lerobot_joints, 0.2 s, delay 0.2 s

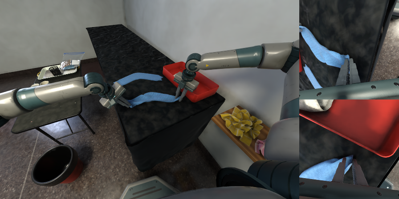R joints 108 56 -120 112 -89 67 -67, 571 -332 20, 9 5 -99, -86 -50 -10, 21. L joints 81 32 -87 115 71 -65 -66, 588 1 29, 23 -42 -88, -43 77 -48, 4. Torso joints 548. Base. Head -14 46. Camera 133 -21 524, 67 -17 -72, -25 -97 0
{"right_j1.pos": 108.3, "right_j2.pos": 56.2, "right_j3.pos": -120.4, "right_j4.pos": 112.2, "right_j5.pos": -88.7, "right_j6.pos": 66.9, "right_j7.pos": -66.6, "right_grip.pos": 17, "left_j1.pos": 80.9, "left_j2.pos": 31.9, "left_j3.pos": -87.2, "left_j4.pos": 114.6, "left_j5.pos": 70.6, "left_j6.pos": -64.9, "left_j7.pos": -66.0, "left_grip.pos": 3, "t1.pos": 548.0, "forward.pos": 0.0, "left.pos": 0.0, "turn_left.pos": 0.0, "pan.pos": -14.4, "tilt.pos": 45.8}

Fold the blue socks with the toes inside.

{"right_j1.pos": 109.7, "right_j2.pos": 59.2, "right_j3.pos": -122.0, "right_j4.pos": 114.5, "right_j5.pos": -89.6, "right_j6.pos": 67.1, "right_j7.pos": -67.1, "right_grip.pos": 17, "left_j1.pos": 80.9, "left_j2.pos": 31.9, "left_j3.pos": -87.1, "left_j4.pos": 114.6, "left_j5.pos": 70.7, "left_j6.pos": -64.9, "left_j7.pos": -66.0, "left_grip.pos": 5, "t1.pos": 547.6, "forward.pos": 0.0, "left.pos": -0.1, "turn_left.pos": 0.0, "pan.pos": -14.3, "tilt.pos": 45.8}
